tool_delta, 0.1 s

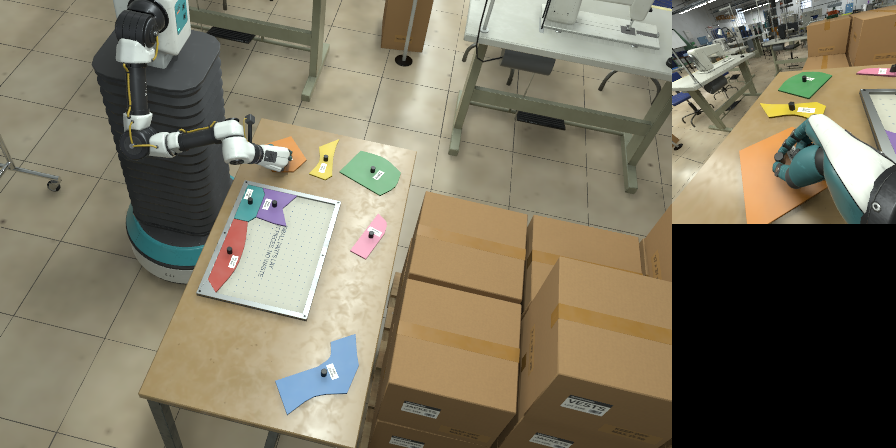R -60 1496 1464, 16 69 71, 98 0 -22, 3, tips 15 33 124, 16 59 125, 7 44 71, -10 40 63, -20 38 55. Base. Camera 1517, 6 78 62, 100 -8 0

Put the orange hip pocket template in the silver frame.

R516501483499500500497t501512496i502489497m500500500r500500500l501500500 B500500500
